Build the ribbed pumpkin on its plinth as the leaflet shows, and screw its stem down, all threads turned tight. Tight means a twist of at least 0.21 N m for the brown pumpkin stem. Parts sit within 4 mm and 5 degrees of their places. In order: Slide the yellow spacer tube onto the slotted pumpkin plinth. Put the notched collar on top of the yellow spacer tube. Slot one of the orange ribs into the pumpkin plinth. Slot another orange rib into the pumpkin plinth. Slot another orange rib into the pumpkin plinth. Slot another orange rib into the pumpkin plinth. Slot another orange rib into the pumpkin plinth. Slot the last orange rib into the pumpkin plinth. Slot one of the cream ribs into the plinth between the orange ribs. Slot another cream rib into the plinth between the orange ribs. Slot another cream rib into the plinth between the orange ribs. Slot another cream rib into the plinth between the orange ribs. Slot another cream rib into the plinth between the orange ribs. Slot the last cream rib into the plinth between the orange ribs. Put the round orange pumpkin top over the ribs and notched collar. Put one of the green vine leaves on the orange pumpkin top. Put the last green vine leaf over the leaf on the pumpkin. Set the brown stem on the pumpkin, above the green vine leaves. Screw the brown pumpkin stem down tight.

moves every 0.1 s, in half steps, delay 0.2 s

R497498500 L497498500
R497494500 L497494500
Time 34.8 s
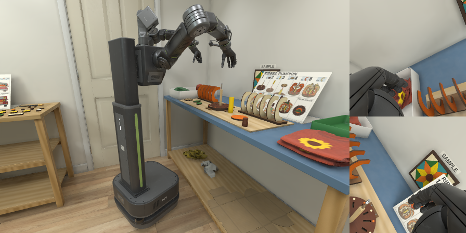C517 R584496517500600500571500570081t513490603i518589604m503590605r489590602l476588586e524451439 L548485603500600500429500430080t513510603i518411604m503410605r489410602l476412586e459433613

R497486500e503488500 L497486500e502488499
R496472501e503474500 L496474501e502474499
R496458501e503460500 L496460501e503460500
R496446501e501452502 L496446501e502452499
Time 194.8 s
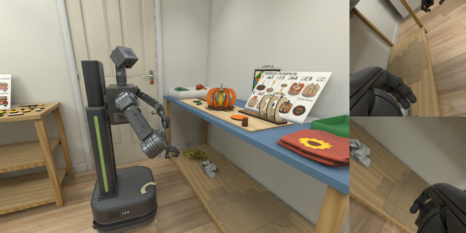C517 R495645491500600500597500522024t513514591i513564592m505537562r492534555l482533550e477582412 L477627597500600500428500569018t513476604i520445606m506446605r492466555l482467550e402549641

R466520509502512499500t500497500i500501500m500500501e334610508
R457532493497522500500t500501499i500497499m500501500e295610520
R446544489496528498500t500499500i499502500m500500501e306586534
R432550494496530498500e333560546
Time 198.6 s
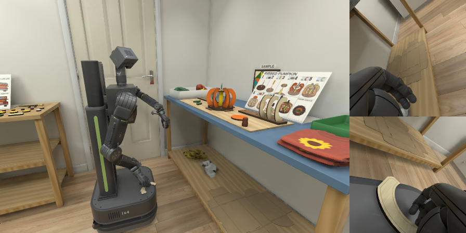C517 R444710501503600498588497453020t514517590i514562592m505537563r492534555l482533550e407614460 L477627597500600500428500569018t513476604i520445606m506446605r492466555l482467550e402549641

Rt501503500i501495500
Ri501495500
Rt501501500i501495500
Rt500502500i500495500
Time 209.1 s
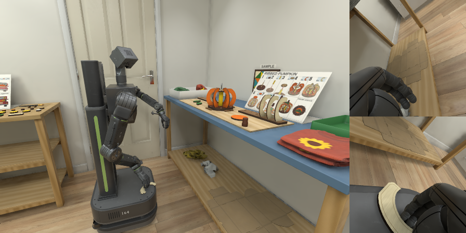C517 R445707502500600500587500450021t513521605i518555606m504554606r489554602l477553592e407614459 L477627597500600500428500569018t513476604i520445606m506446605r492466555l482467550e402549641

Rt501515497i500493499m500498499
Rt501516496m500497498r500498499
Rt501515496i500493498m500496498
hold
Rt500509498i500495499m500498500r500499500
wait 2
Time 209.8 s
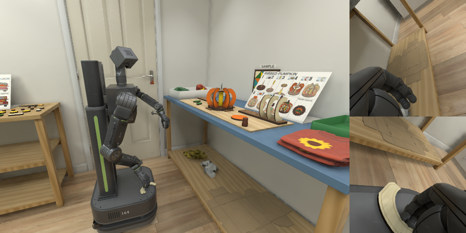C517 R445707502500600500587500450019t513523605i518554606m503553605r490554602l477550592e407614459 L477627597500600500428500569018t513476604i520445606m506446605r492466555l482467550e402549641

R500496500
R500488500
R502480499
R500476497t501507498i500496499m500498499l500499500
R499476498t500505498i500497499m500498499r500499500l500498500
R500478500t500505498m500498499
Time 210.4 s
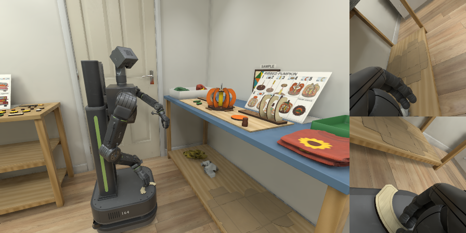C517 R445705502500600500587500450007t513531603i518550605m504551605r490553602l477550592e406614458 L477627597500600500428500569018t513476604i520445606m506446605r492466555l482467550e402549641

R500484500t499498502i500498501m500497501r500495500l500496500
Rm500497501l500495500
Rt500497503i500498501m500497501r500495500
Rt500502501i500495500m500495500r500495500
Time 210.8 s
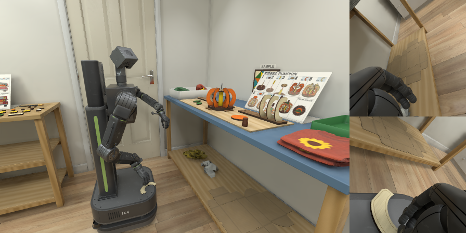C517 R445701502500600500587500450002t513534603i518547605m504549605r490550602l476547592e404613456 L477627597500600500428500569018t513476604i520445606m506446605r492466555l482467550e402549641

Rt500504500i500495500m500495500r500495500
Rt500505500m500495500r500495500
Rt500505499i500497499m500499500r500497500
Rt501509497i499495498m500499499
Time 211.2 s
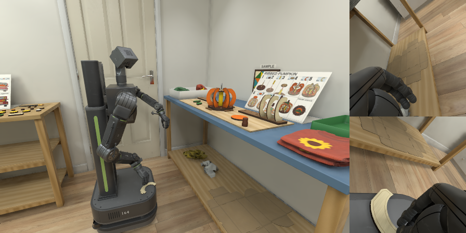C517 R445701502500600500587500450000t512534605i518544606m504544605r490544602l476543592e404613456 L477627597500600500428500569018t513476604i520445606m506446605r492466555l482467550e402549641

Rt501497500i500506501m499510501r499509502l498508502
Rt499469502i502533501m499537501r498539501l494533499
Rt499444493i503557491m500561490r498559492l496554485
Rt500441485i500558483m501554486r499556484l499549480
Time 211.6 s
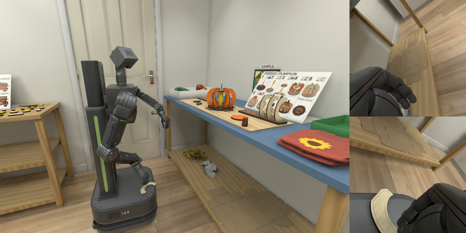C517 R445701502500600500587500450000t512535604i518546606m503547606r489547603l475548593e404613456 L477627597500600500428500569018t513476604i520445606m506446605r492466555l482467550e402549641

Rt500462486i498537484r502534484l502531480
Rt501480487l502512488
Ri499506496m500506496r502505496l502505494
hold
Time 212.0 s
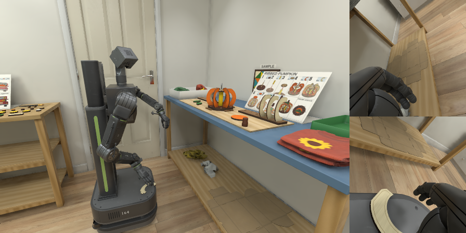C517 R445701502500600500587500450081t512476595i518607593m504606594r488608590l472602574e404613456 L477627597500600500428500569018t513476604i520445606m506446605r492466555l482467550e402549641

Rl501502497
R505502494499500498500i500500499m500501499
R513504487498500497500
R520510480498500494500
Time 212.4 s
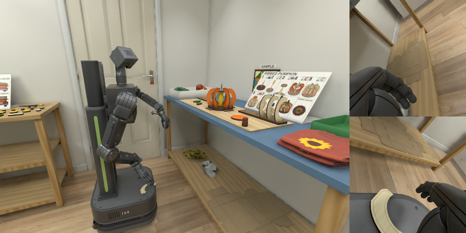C517 R445701502500600500587500450081t513469589i518610590m504610591r490610588l474604571e404613456 L477627597500600500428500569018t513476604i520445606m506446605r492466555l482467550e402549641

R526516475497500492500
R522522480
R513526490
R505520496499500498500
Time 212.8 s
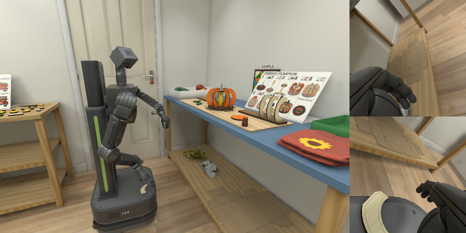C517 R448703498504600498587496450081t513469589i518610590m504611591r490610588l475603572e406613455 L477627597500600500428500569018t513476604i520445606m506446605r492466555l482467550e402549641

hold
hold
R499500498t500501501i500499501m500499501r500499501l500499502
Rt500507506i500494505m500493505r500493505l501493507
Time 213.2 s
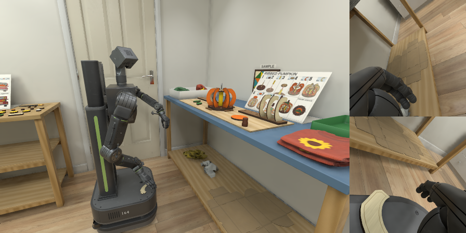C517 R450706497505600497587495450081t513469589i518610590m504611591r490610588l475603572e408614457 L477627597500600500428500569018t513476604i520445606m506446605r492466555l482467550e402549641

Rt500511509i500488509m500488509r500488509l501489510
Rt500511509i500489509m500488509r500488509l501490509
Rt500507505i500489508m500488508r500489508l501490508
Rt500504502i500488507m500488506r500489506l501495504
Rt500504502i500492504m500495503r500495503l500496503
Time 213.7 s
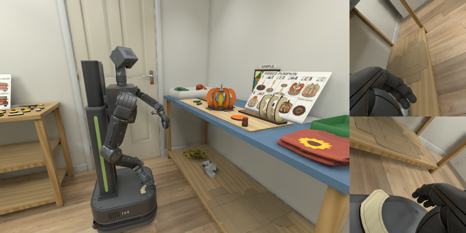C517 R449706497505600497587495450081t512480598i518599598m504599600r490599597l476593582e408614457 L477627597500600500428500569018t513476604i520445606m506446605r492466555l482467550e402549641

Rt500505503i500494503m500495502r500495502l500498501
Rt500507504
Rt500500499m500499500
Rt500498499m500501500l500501499
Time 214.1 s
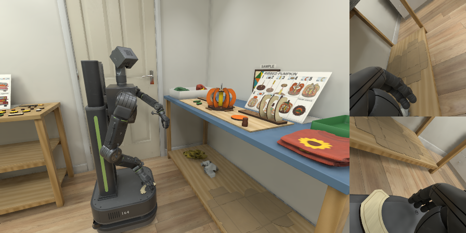C517 R449706497505600497587495450081t513485601i518590604m504591604r490591601l476587586e408614457 L477627597500600500428500569018t513476604i520445606m506446605r492466555l482467550e402549641

Rt500503501m500499501l500501500
Rt500507503i500498501m500497501
Rt500512504i500496501m500495501
Rt500499500i499500500m500499500l500501500
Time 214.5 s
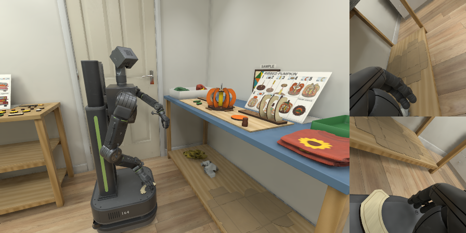C517 R449706497505600497587495450081t512487602i518589604m504590605r490590602l476588585e408614457 L477627597500600500428500569018t513476604i520445606m506446605r492466555l482467550e402549641

R503500498t500498500i500502500m500501500l500499500
R509500495
R515500491
R521500488
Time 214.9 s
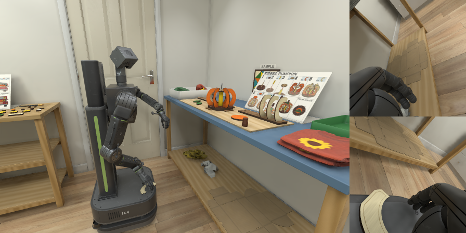C517 R450706497505600497587495450081t512490603i517588605m504588605r490590602l477587586e408614457 L477627597500600500428500569018t513476604i520445606m506446605r492466555l482467550e402549641

R526500485
R528500484
R528500484
R528500484
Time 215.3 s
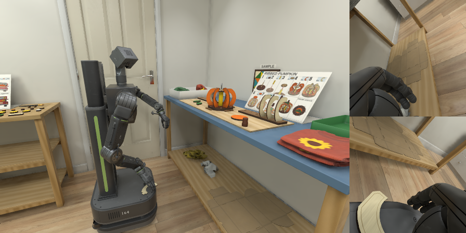C517 R454706495504600497587495450081t513490603i518587605m504588605r490590602l477585587e409615455 L477627597500600500428500569018t513476604i520445606m506446605r492466555l482467550e402549641

R529500485
R528500484
R528498484
R528500484
